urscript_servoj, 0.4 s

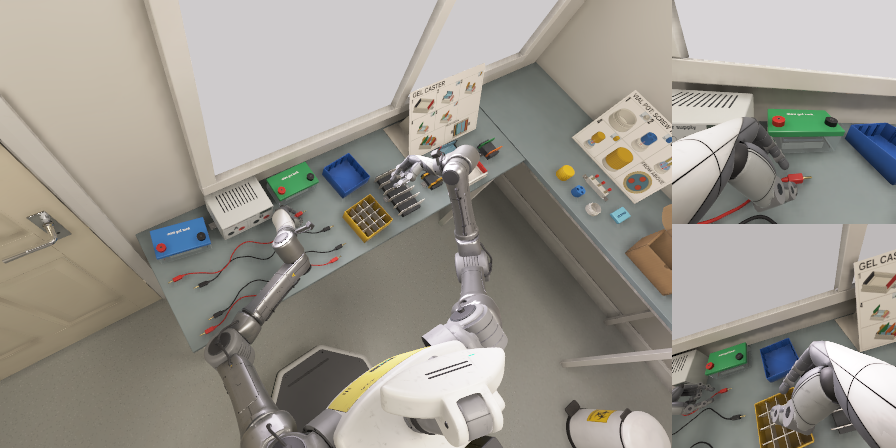R joints 14 45 23 112 68 -101 61, 556 -463 1025, -1 72 -70, 83 -39 -41, 10, tips 15 32 134, 16 68 135, 7 47 80, -11 43 72. L joints 44 10 -65 78 4 -48 109, 676 -169 828, 10 -63 -77, -99 -16 0, 10, tips 15 -32 134, 17 -69 135, 7 -47 81, -11 -44 71. Torso joints 754. Base. Camera 238 218 2029, 25 -37 -89, -54 -82 18
servoj([0.2508, 0.7931, 0.3937, 1.9554, 1.1854, -1.7632, 1.0590]) # right
rq_move(231) # right
set_thumb([0.015, 0.032, 0.134]) # right
set_index([0.016, 0.068, 0.135]) # right
set_middle([0.007, 0.047, 0.080]) # right
set_ring([-0.011, 0.043, 0.072]) # right
servoj([0.7762, 0.1717, -1.1416, 1.3579, 0.0653, -0.8458, 1.9017]) # left
rq_move(231) # left
set_thumb([0.015, -0.032, 0.134]) # left
set_index([0.017, -0.069, 0.135]) # left
set_middle([0.007, -0.047, 0.081]) # left
set_ring([-0.011, -0.044, 0.071]) # left
set_torso([0.754])
set_base([0.000, 0.000, 0.0000])

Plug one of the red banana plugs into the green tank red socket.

servoj([0.2511, 0.7930, 0.3936, 1.9582, 1.1858, -1.7642, 1.0616]) # right
set_index([0.016, 0.069, 0.135]) # right
set_middle([0.007, 0.047, 0.081]) # right
servoj([0.7831, 0.1004, -1.1389, 1.1877, 0.0382, -0.7437, 1.9050]) # left
rq_move(230) # left
set_thumb([0.015, -0.031, 0.134]) # left
set_ring([-0.010, -0.044, 0.072]) # left
